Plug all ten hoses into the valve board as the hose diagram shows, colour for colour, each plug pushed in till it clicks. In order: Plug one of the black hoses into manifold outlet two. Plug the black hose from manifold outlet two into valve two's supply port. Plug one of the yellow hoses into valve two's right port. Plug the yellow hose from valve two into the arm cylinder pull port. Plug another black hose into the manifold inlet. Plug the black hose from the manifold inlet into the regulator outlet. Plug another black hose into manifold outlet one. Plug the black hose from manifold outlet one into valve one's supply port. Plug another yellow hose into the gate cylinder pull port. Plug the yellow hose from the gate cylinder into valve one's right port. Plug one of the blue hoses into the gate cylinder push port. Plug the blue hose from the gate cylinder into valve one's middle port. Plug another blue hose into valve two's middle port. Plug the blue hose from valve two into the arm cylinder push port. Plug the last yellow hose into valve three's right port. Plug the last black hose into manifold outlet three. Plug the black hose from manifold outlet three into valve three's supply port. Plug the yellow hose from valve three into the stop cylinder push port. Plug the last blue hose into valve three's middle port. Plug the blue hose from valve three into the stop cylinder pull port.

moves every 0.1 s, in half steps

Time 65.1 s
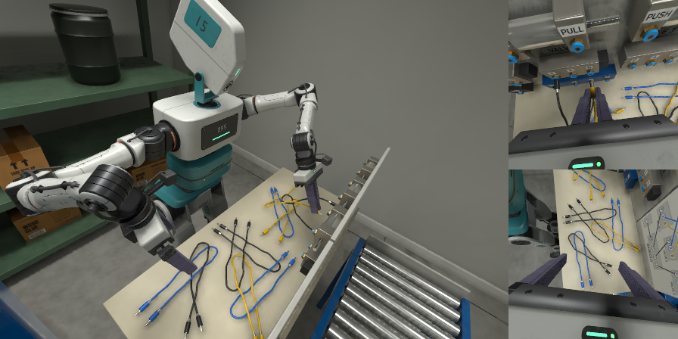C536 R470632337532592524560500420128e389606348 L579651399538587469437500422012e566576492

hold
hold
hold
hold
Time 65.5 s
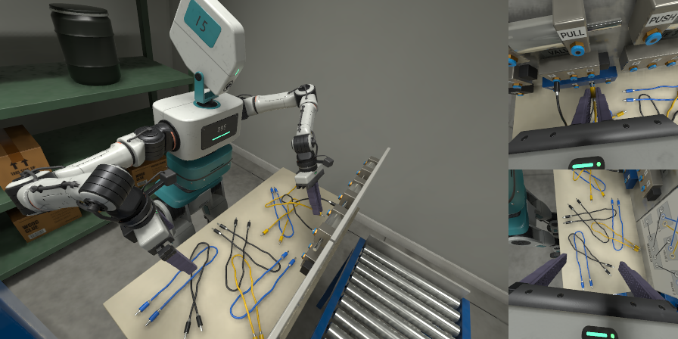C536 R470632337533592524560500420128e389606348 L580652398539587469438500422012e566577491

L506498496
L509498492
L509500492
L508500494
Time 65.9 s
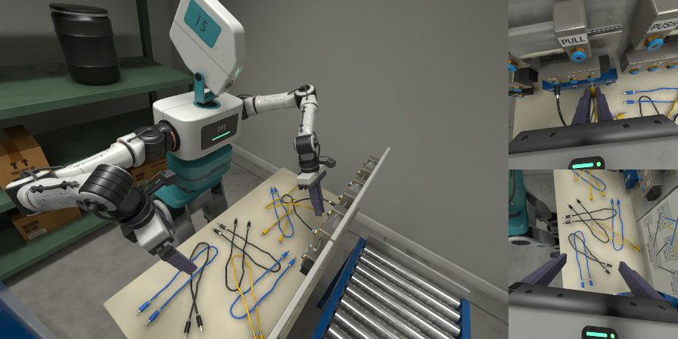C536 R470632337532592524560500420128e389606348 L582652396539587469438500421012e565577490

L509500492
L509500490
L512500489
L514500490
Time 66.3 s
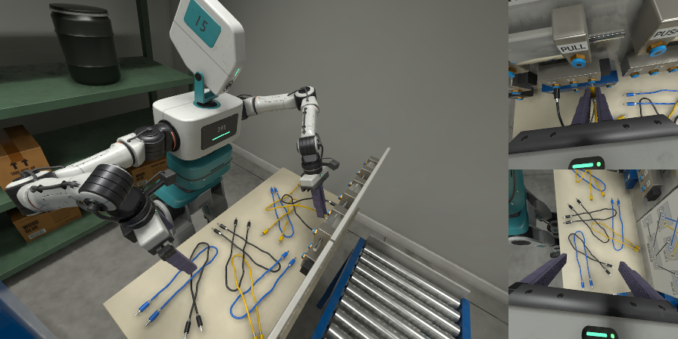C536 R470632337533592524560500420128e389606348 L584652395539587470438500421012e565578489

L513498492
hold
hold
hold
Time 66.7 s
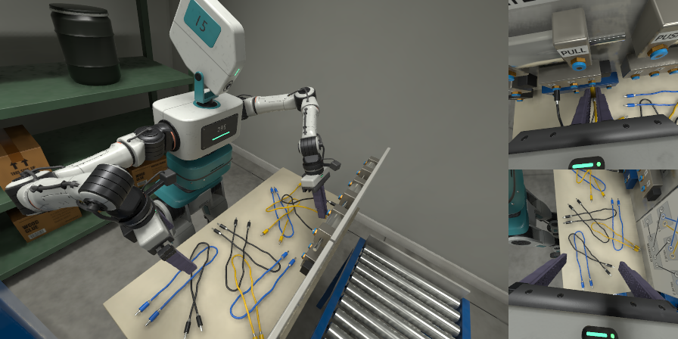C536 R470632337533592524560500420128e389606348 L584652394538587470438500422012e566579489

L511498491
L519498485
L523500482496500494500
L523500480490500491500
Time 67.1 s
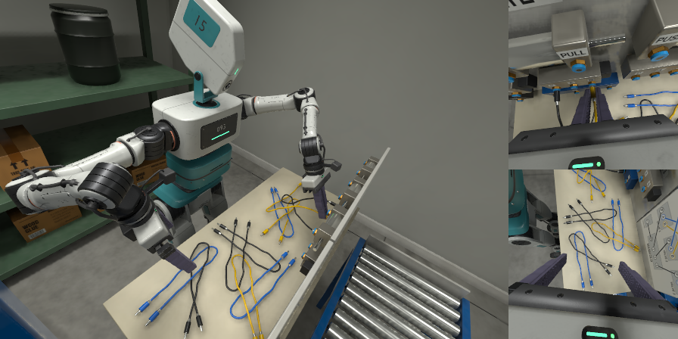C536 R470632337533592524560499420128e389606348 L585652394540587469438500421012e565579487

L523500482490502491500
L517498487
L517496487501500503500
L517494487506500508500
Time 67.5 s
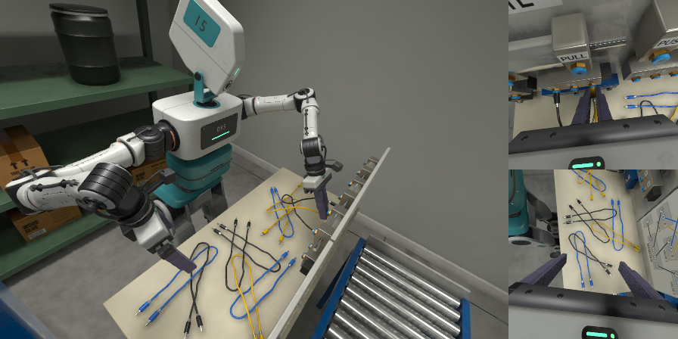C536 R470632337533592524560499420128e389606348 L586652393537588471438500422012e565580487

L512496489
L508496494493500496500e500490506
L506496494
hold
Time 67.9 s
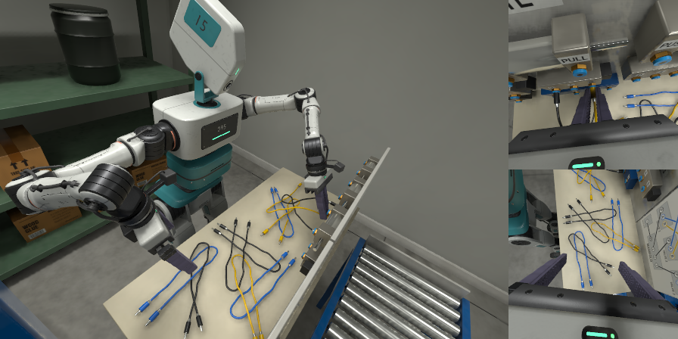C536 R470632337533592524560500420128e389606348 L586652393536588471438499422012e565579487

hold
hold
hold
L503496499
L497496501497500497515
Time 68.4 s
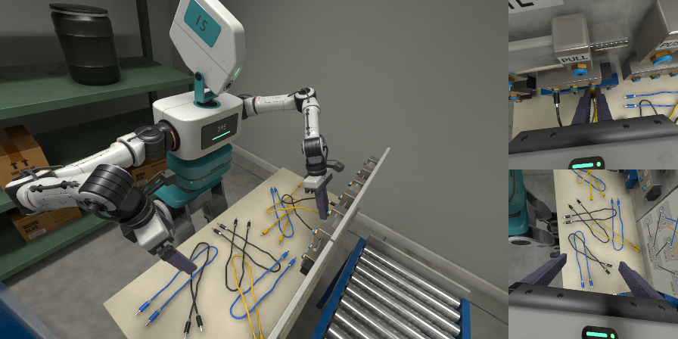C536 R470632337532592524560500420128e389606348 L586652393537588470438499422012e565579487

L497494501499500497500
L497494501
hold
hold
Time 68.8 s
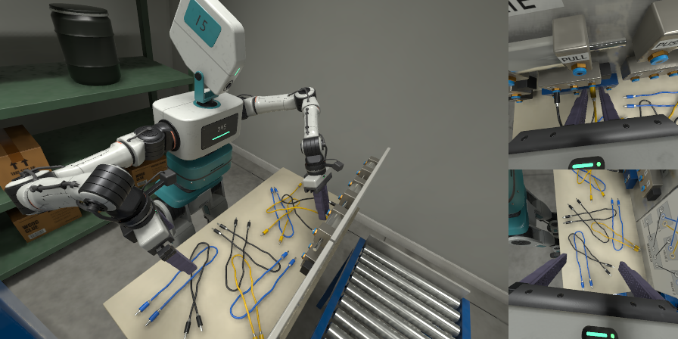C536 R470632337533592524560500420128e389606348 L585651393537588470438500422027e565579488

hold
hold
L497492503
L491480510
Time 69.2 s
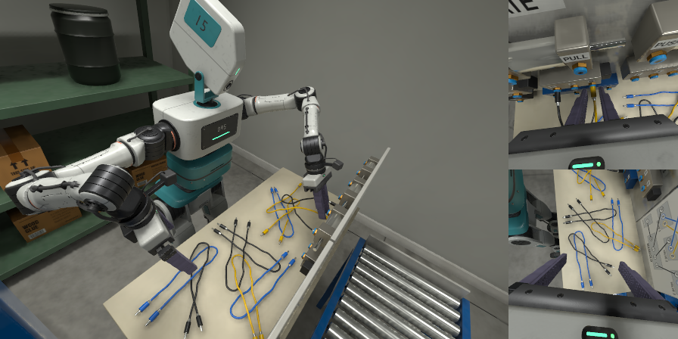C536 R470632337532592524560500420128e389606348 L585650394538588470438500422027e565578488

L481460521500498500500
L471448537500492500500
L472458562500480500500
L481480586500466500506e490462543
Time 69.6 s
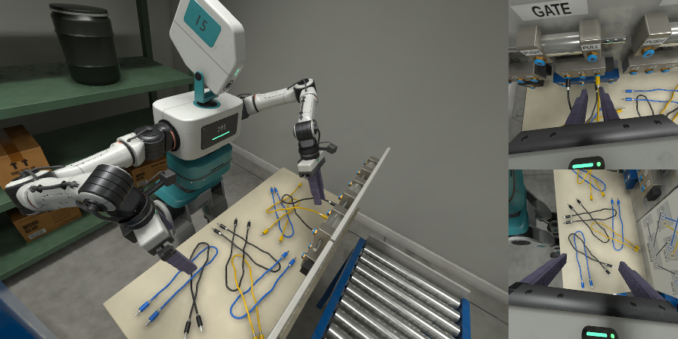C536 R470632337533591524560500420128e389606348 L579641405541587473447499415027e564572495

L494506603500452500500
L506524613503442499500
L513536616503438499500
L516542614502436501500e504498527
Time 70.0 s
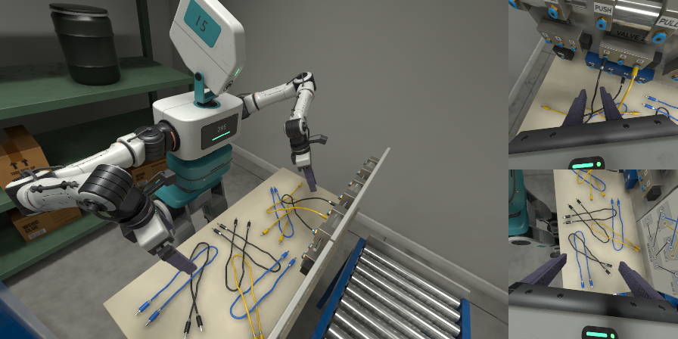C536 R470632337533591524560500420128e389606348 L580646429549587493487499401033e564568504

L516544614502436501500e505502525
L517546612503436499500e509510526
L517550612503438499500e510516526
L515554612503438499500e512520527
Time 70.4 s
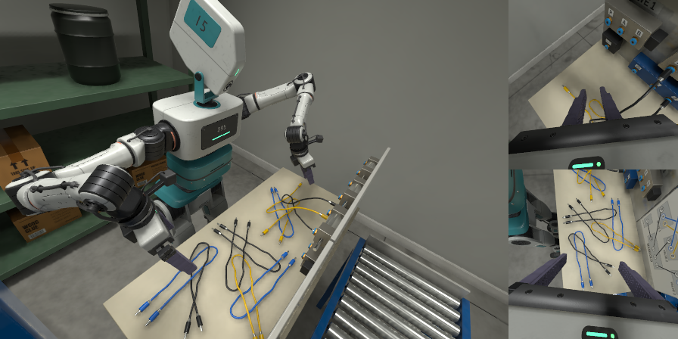C536 R470632337533592524560500420128e389606348 L584657454547586517534499406033e566570510

L513556611503438499500e522542536
L512556607503440499500e526554544
L511552598502444501500e518546542
L509544583503452499500e516548543
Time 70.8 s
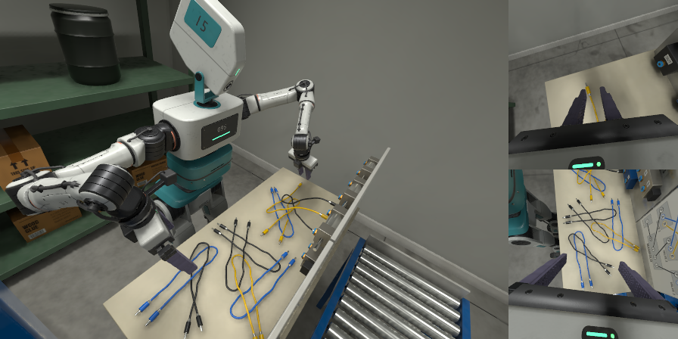C536 R470632337533591524560500420128e389606348 L586669477535586537571500430033e570580519

L506530554503468499500e512540529
L504518528500484500500
L501506511500494500500
L499502504
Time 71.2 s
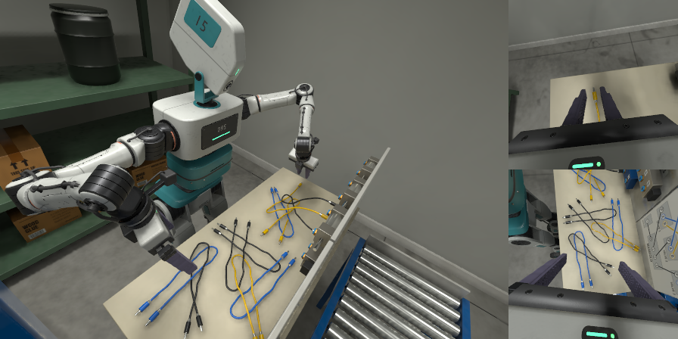C536 R470632337533592524560500420128e389606348 L587672483531586541579500439033e572585524

hold
hold
L501512498501500498500
L503526499501498498500
L502546501503496499500
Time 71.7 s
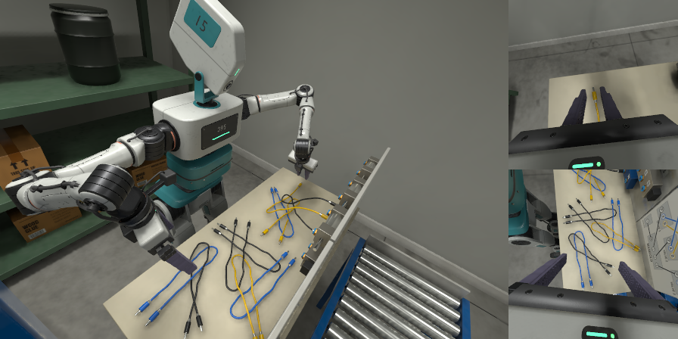C536 R470632337532592524560500420128e389606348 L587675482532585541580500439033e572587523

L500562500503496497500e514548481
L500560500e512550487
L500548500e508538496
L500530500500500500500e504528499
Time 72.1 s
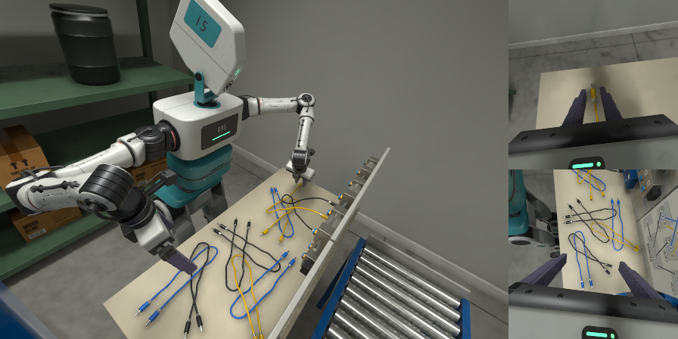C536 R470632337532592524560500420128e389606348 L587687482532584543581500441033e575596519

L500518500e503524503
hold
hold
hold
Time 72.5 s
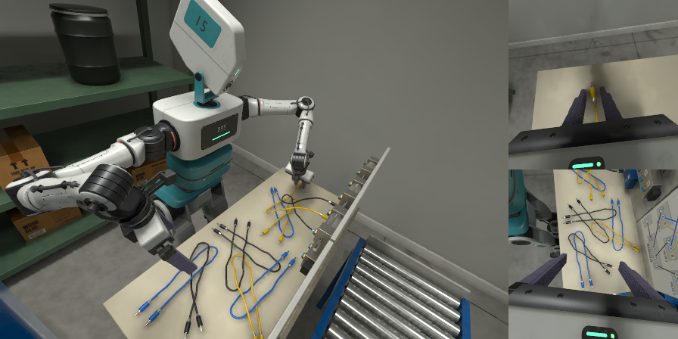C536 R470632337533592524560500420128e389606348 L587690482532584544581500441033e575599520

L500500500500500500466
hold
hold
hold
hold
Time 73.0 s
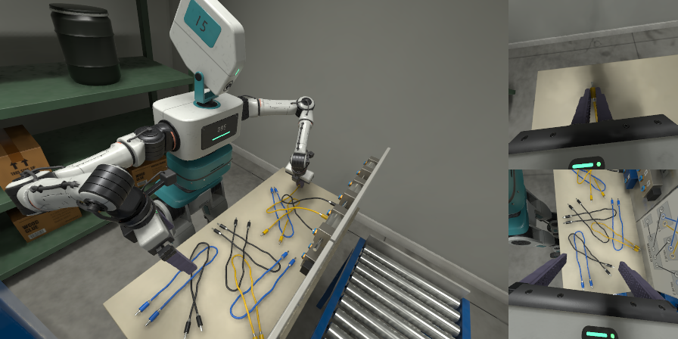C536 R470632337532592524560500420128e389606348 L587690482532584544581500441012e575599520

hold
L500494500
L500486500
L500470500
L500448500
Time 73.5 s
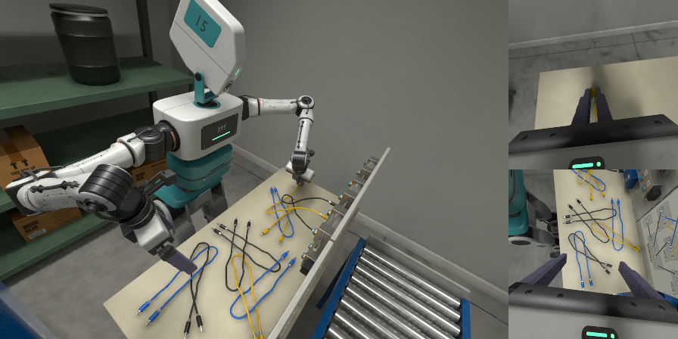C536 R470632337532592524560500420128e389606348 L587686482532584543581500441012e575597521

L500444500
L500460500
L500480500
hold
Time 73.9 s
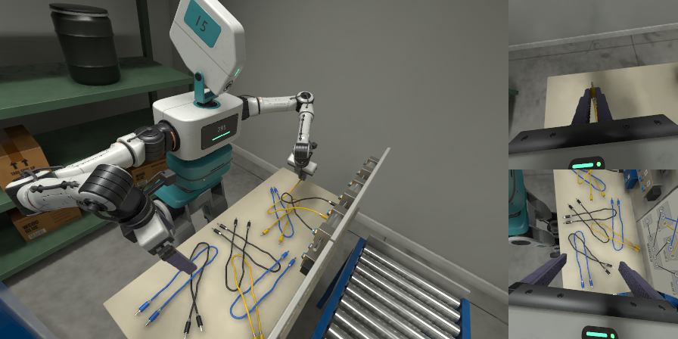C536 R470632337533592524560500420128e389606348 L587677482532584544581500441012e574594523

hold
L500500500
hold
L501496498500502500500
L502490494498508499500
L507474485498518499500
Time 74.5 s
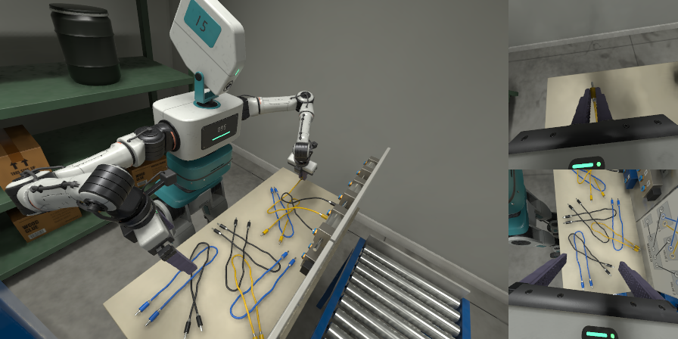C536 R470632337532592524560500420128e389606348 L587676482533584542579500439012e574593523

L514452475500532500500e493470510
L517434466499546502500e488462517
L520424458499556502500
L521420454500560500500
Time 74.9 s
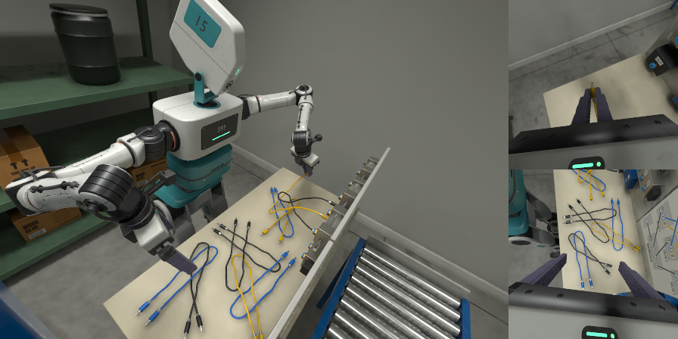C536 R470632337533591524560500420128e389606348 L591663475544585529555500416012e571586527

L522422452500560500500
L522424452499560502500
L522426452499560502500e484482537
L522426452500560500500e485486533
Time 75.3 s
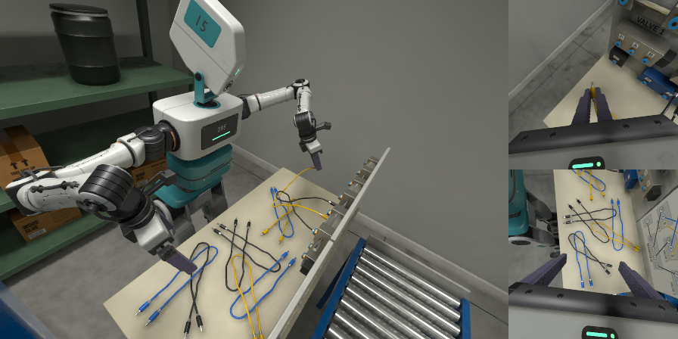C536 R470632337533591524560500420128e389606348 L596646464552585506512500401012e568582535

L520428452500560500500e486490529
L520432452501562503500e490496526
L519434454501562503500e491498520
L522442452500558500500e495498509
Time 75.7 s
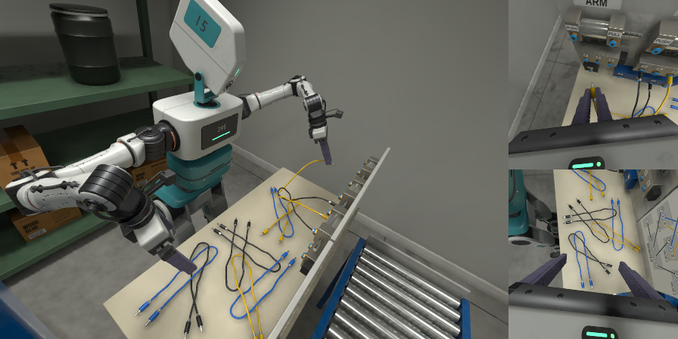C536 R470632337532592524560500420128e389606348 L600630454548586483466500406012e566580540

L529454448500552500500
L538472447500540500500
L546492449500524500500
L543506459501510498500
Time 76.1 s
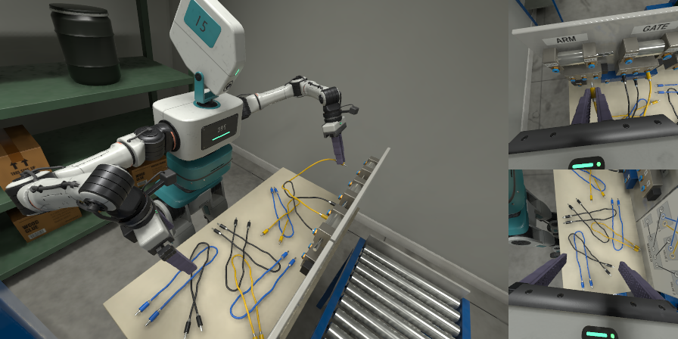C536 R470632337532592524560500420128e389607348 L608624442539587469439500420012e567580535

L529508474499504497500
L519506485
L516502490
L514500490
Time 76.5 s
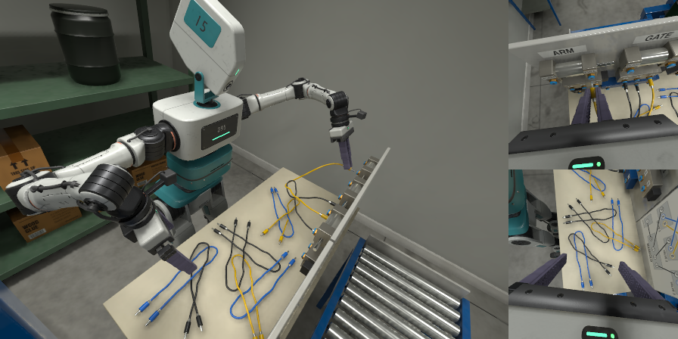C536 R470632337532592524560500420128e389607348 L613625438540586468438500422012e569581531

L514500488
L514500488e501492484
L514500488
L514500490
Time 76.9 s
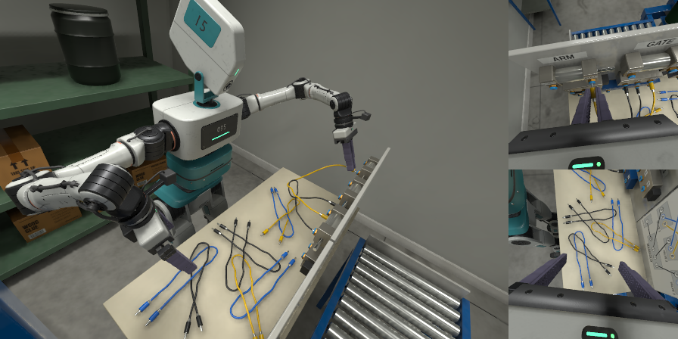C536 R470632337533591524560500420128e389606348 L616625436539586469438500422012e569580528

hold
hold
hold
L511500493
L519500487
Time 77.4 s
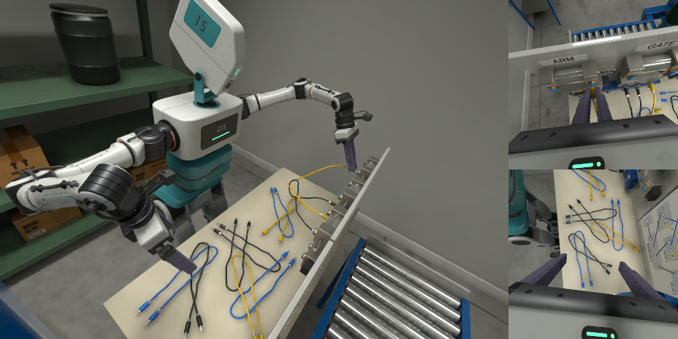C536 R470632337533592524560500420128e389606348 L617625435539587469438500422012e569580527

L522500484496500494500
L524502483493500489500
L524500483
hold
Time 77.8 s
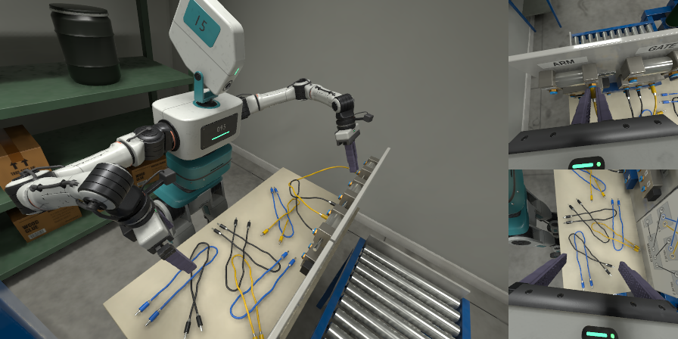C536 R470632337533592524560499420128e389606348 L618625434540586468438500422012e569580526

L516498488499500502500
L516494488506500508500
L511496491503500503500
L508496494494500492500
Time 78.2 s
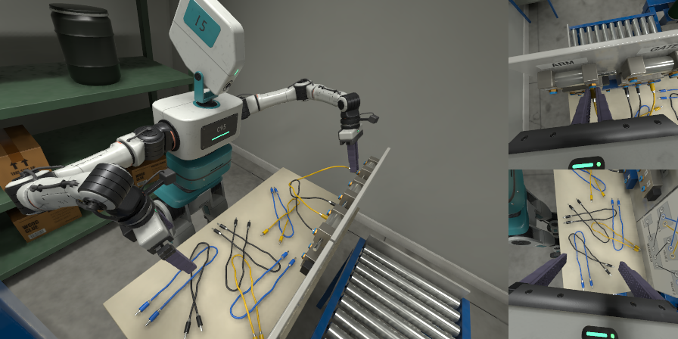C536 R470632337533592524560500420128e389606348 L618625434535589472438500422012e570580522

L508496496492500491500
hold
hold
L503494499
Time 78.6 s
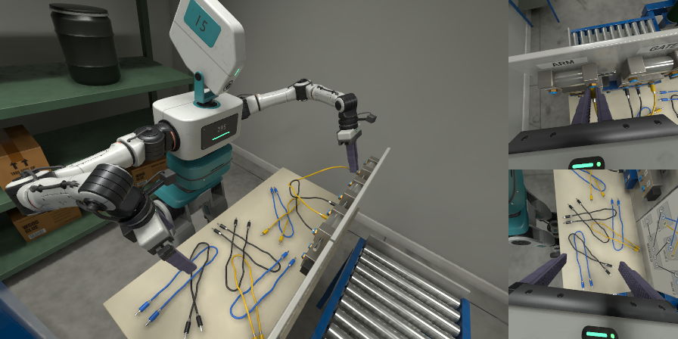C536 R470632337533592524560500420128e389606348 L618625434537588470438500422012e570580524

L497496501497500497515
L497496503
hold
hold
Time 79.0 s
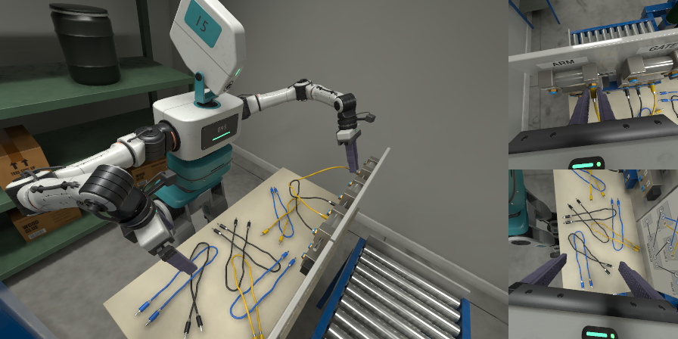C536 R470632337532592524560500420128e389606348 L618625434538587469438500422027e570580526

hold
L500500500
hold
L495490503
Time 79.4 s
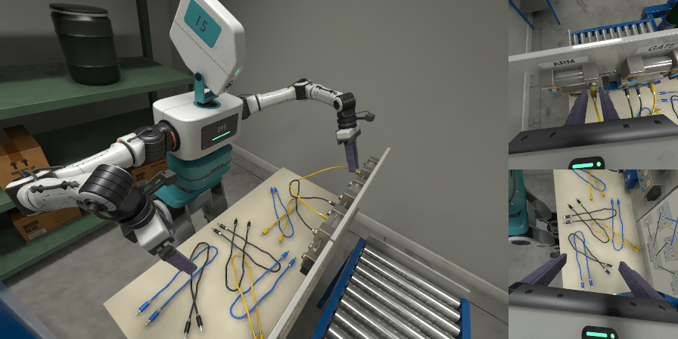C536 R470632337532592524560500420128e389606348 L618625435538587469438500422027e569580526

L489480507
L476462515500502500500
L459448523500508500500e485478527
L434458521500520500500
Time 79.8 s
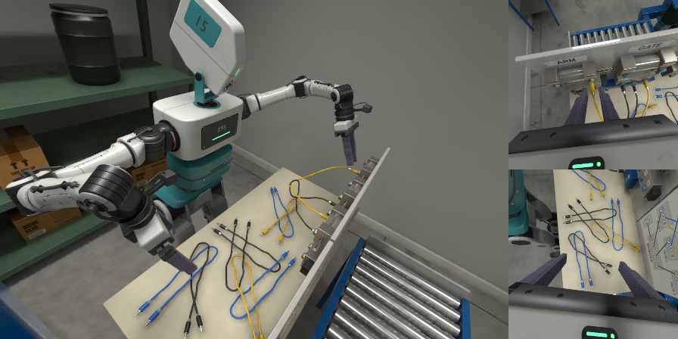C536 R470632337532592524560500420128e389606348 L612617438538587468435500424027e568577530

L414482512500536500507
L406510499500550500500
L401528487500558500500
L404536478498562499500
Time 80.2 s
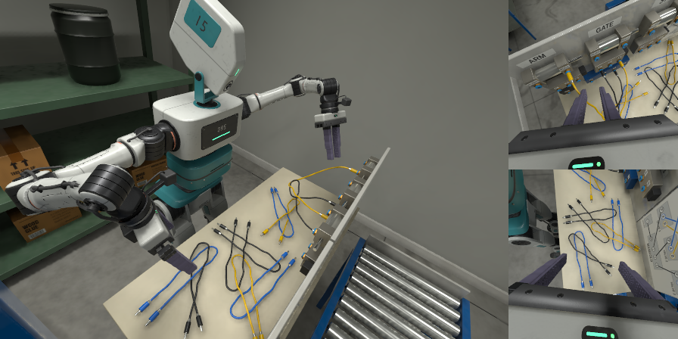C536 R470632337532592524560500420128e389606348 L592617438526586457413501450034e566581539

L410538473498564499500e505524512
L415538471499564502500e506518500
L418540467499562502500e510516488
L418540467497562501500
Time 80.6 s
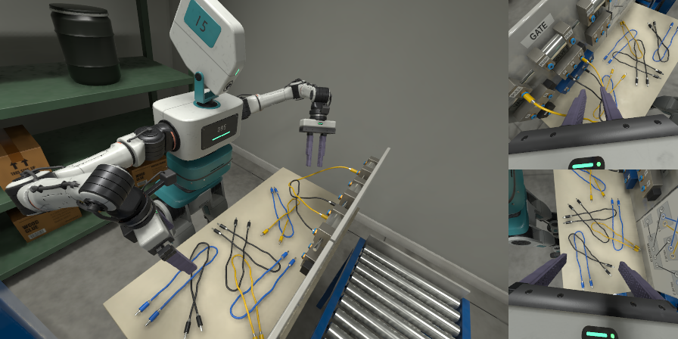C536 R470632337532592524560500420128e389606348 L573625431503586449400501496034e568585539

L417540469497564501500
L419540470497564501500
L419540470497562501500
L419540472497562501500
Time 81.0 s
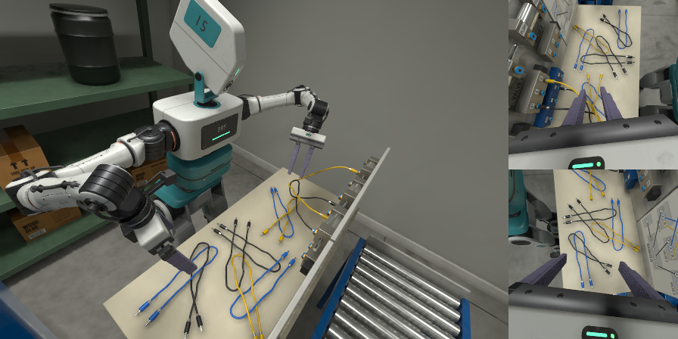C536 R470632337532592524560500420128e389606348 L555634424478585452410501543034e572590531

L420542474497562501500e514518435
L421544473497562501500e512520428
L421546473499562502500e510524417
L420546474499562504500e505526413
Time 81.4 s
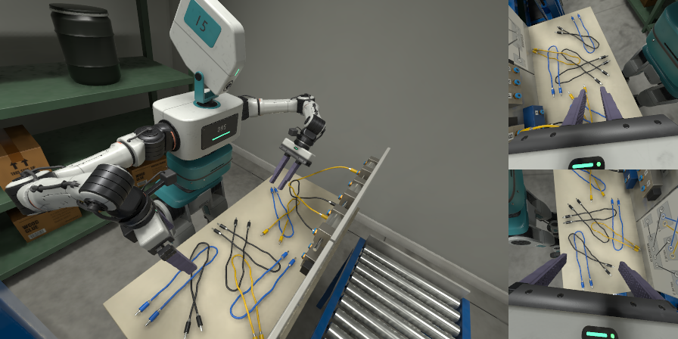C536 R470632337532592524560500420128e389606348 L537644418457584468440500580034e575595515

L422546475497562503500e498526409
L422546475497562501500
L423546473499562502500
L423548473499562502500
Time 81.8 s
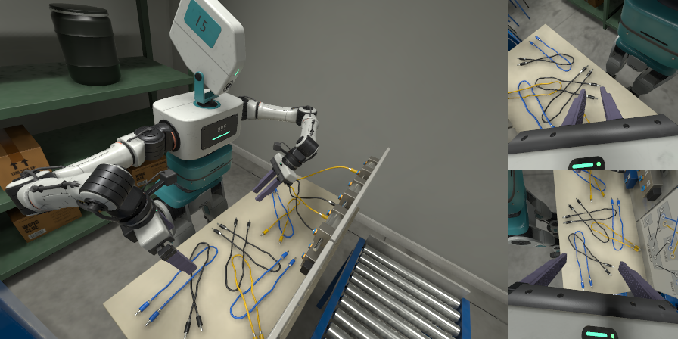C536 R470632337532592524560500420128e389606348 L520654413445583491484500599034e572602492

L424550476499562502500
L424550476499560502500e445526390
L426550474498560499500e434520393
L432546476498556499500e426522403
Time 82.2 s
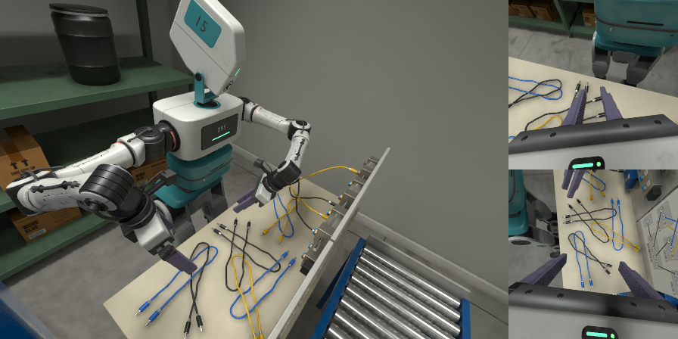C536 R470632337532592524560500420128e389607348 L503665407446582518531500595034e560608467

Re497496501 L442540479499546502500e427524420
L461528485500530500500
L479516493498516499500
L492508498498508499500
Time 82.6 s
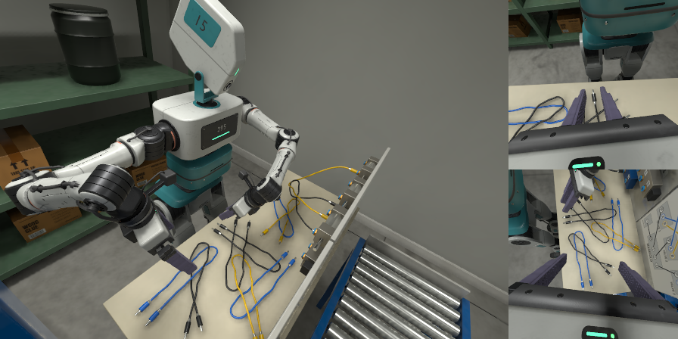C536 R470632337533592524560500420128e389606348 L494672404452582531555500584034e548612454

hold
hold
hold
L502510501500498500493
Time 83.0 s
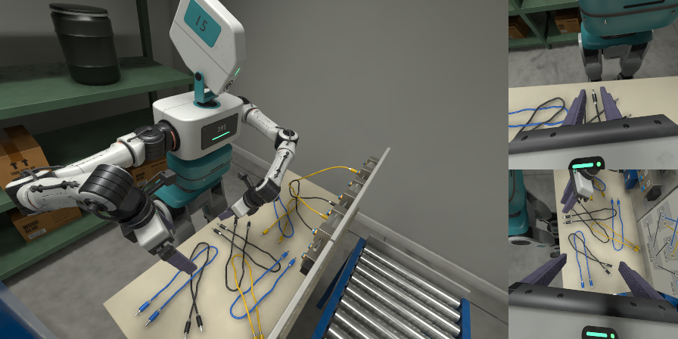C536 R470632337532592524560500420128e389606348 L493672404452582532556500583034e548612454

L502526501
L502548501501498503500
L504562501501496503500
L502560501e497530503
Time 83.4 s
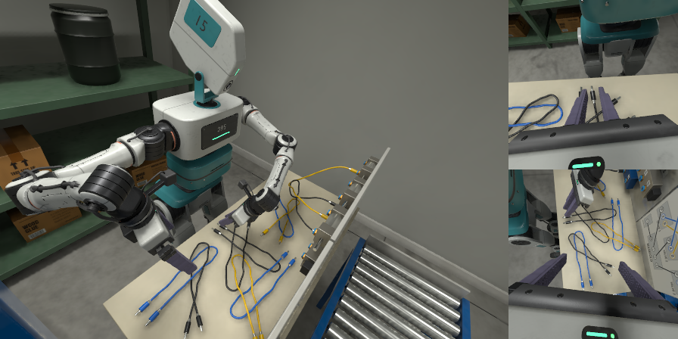C536 R470632337532592524560500420128e389606348 L494683404450581532554500584027e548618454

L503548499e494518498
L500530500500500500500
L500516500
L500508500
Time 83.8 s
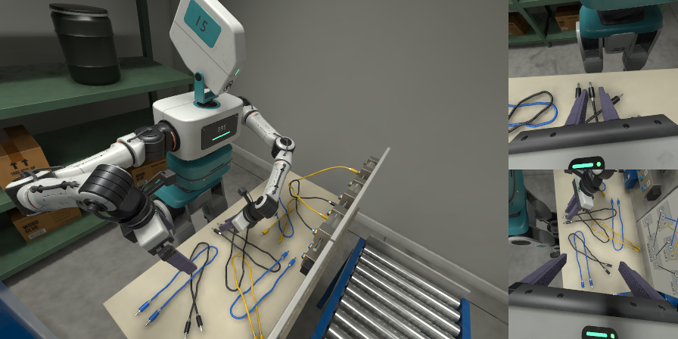C536 R470632337532592524560500420128e389606348 L494689404450581532554500584027e546622454

hold
hold
L501500498500500500472
hold
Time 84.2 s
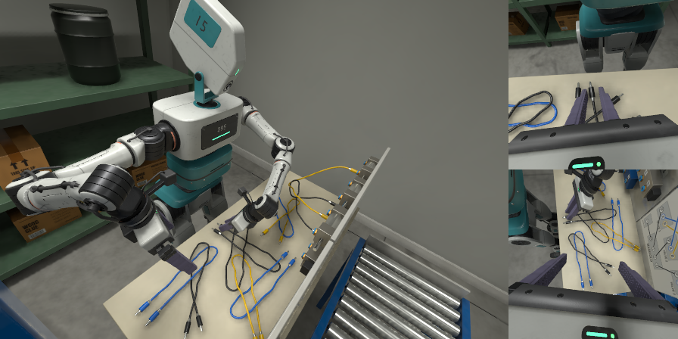C536 R470632337533592524560500420128e389606348 L494689404450581532554500584027e546622454

hold
hold
hold
hold
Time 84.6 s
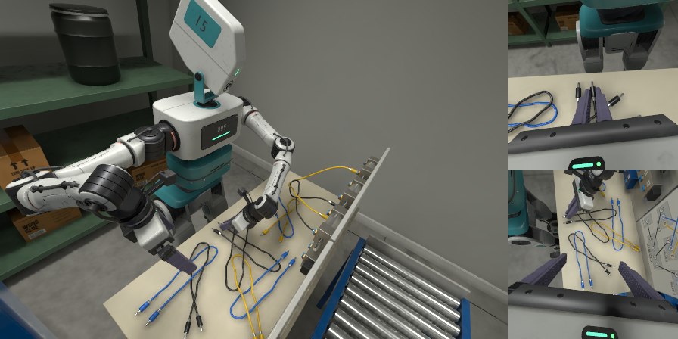C536 R470632337532592524560500420128e389606348 L494689404450581532554500584012e546622454

L500498500
L498490499
L499478497
L501458498
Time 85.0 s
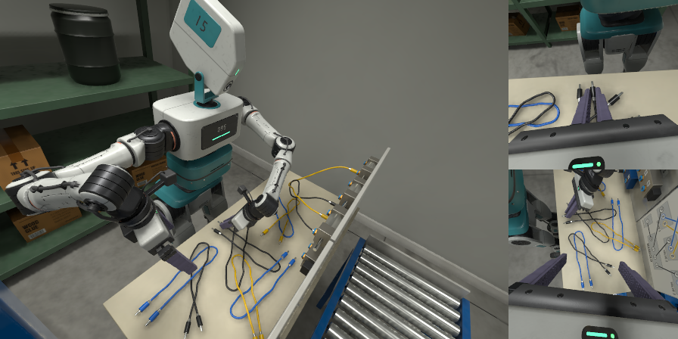C536 R470632337532592524560500420128e389606348 L494686403450581532554500584012e546621454

L500442500
L500452500
L500470500
L500486500e502486501
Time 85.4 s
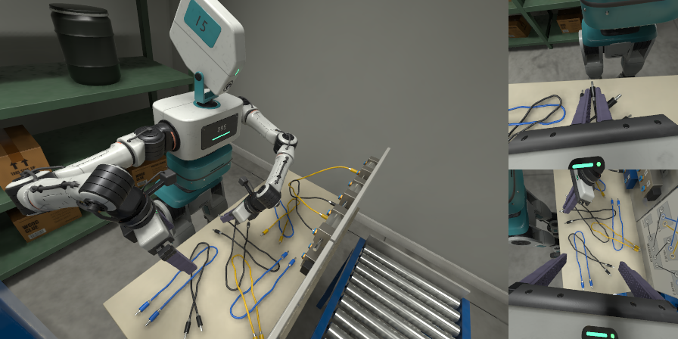C536 R470632337532592524560500420128e389606348 L494677403450581532554500584012e548616454

hold
hold
hold
hold
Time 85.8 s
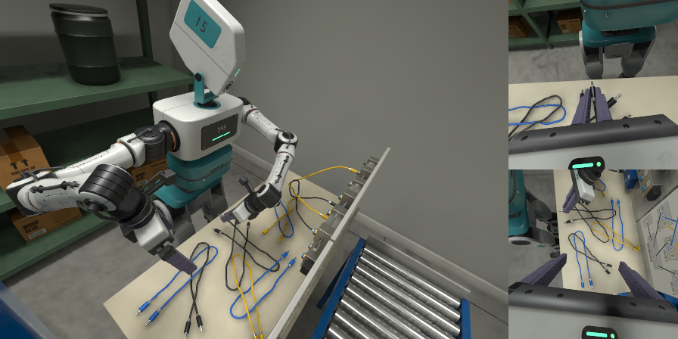C536 R470632337532592524560500420128e389607348 L494677403450581532554500584012e548615454

hold
hold
hold
hold
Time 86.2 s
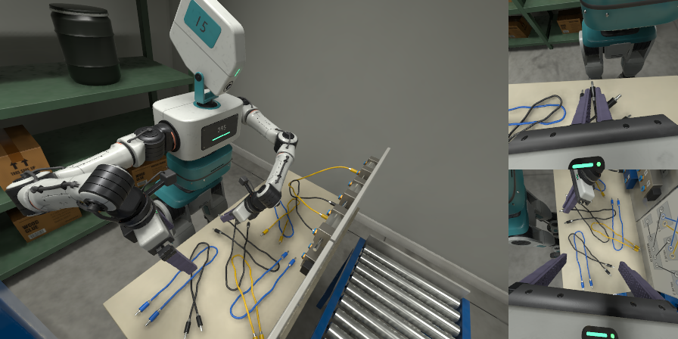C536 R470632337532592524560500420128e389607348 L494677403450581532554500584012e548615454

hold
L500496500500494500500
L502488501498486499500
L506474500499472497500
